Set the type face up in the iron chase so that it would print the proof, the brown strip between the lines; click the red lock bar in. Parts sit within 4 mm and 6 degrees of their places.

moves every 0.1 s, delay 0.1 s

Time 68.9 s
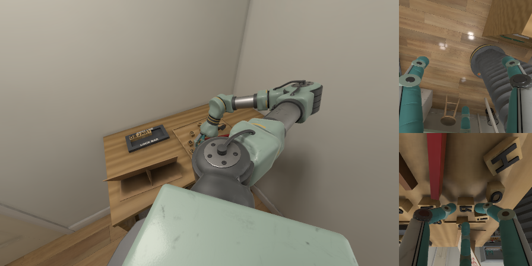C543 R500633363469593481505482402041t500471647i525514646m476514646e575553341 L388583217500600500528500596142t500582647i571459647m429459647e391537148 E426543

Rt500505500m503498500
Rt500502500i499499500m503498500
Rt500499500i501500500m503498500
Rt500502500i498498500m501499500
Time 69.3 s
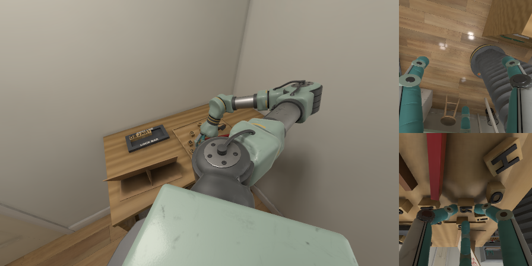C543 R500633363469593481505482402033t500476647i522514647m480512646e575553341 L388583217500600500528500596142t500582647i571459647m429459647e391537148 E426543

R501498498t500504499i496497499m502499499
R501492499
R501485499t500504499i496497498m502499499e503498497
R500478499
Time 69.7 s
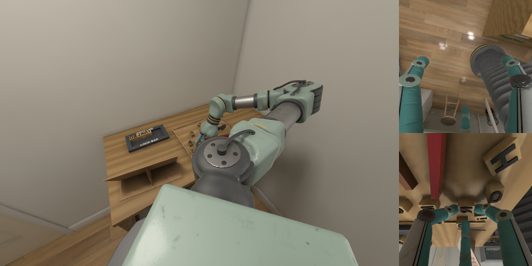C543 R500632363469593481505482402030t500477647i521514647m482511645e575553341 L388583217500600500528500596142t500582647i571459647m429459647e391537148 E426543

R500475499
R500481498i497496499
hold
hold
